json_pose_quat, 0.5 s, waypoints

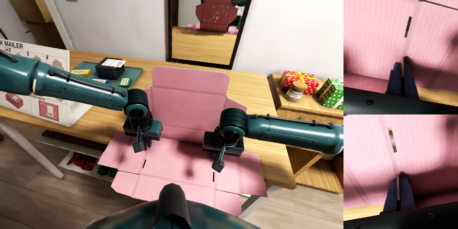R 403 -151 816, 16 -2 -99, 17 99 1, 3. L 445 86 833, 12 -3 -99, 20 98 -1, 3. Base. Head 0 45. Camera 108 1 1311, 71 0 -70, 0 -100 0
{"right": {"position": [0.403, -0.151, 0.816], "rotation": [0.082, 0.086, 0.993, -0.004], "gripper": 0.003}, "left": {"position": [0.445, 0.086, 0.833], "rotation": [0.059, 0.099, 0.993, -0.009], "gripper": 0.003}, "base": [0.000, 0.000, 0.000], "head": [0.002, 0.783]}

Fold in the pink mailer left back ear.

{"right": {"position": [0.406, -0.157, 0.818], "rotation": [0.080, 0.083, 0.993, -0.005], "gripper": 0.000}, "left": {"position": [0.450, 0.079, 0.832], "rotation": [0.053, 0.098, 0.994, -0.010], "gripper": 0.000}, "head": [0.005, 0.783]}
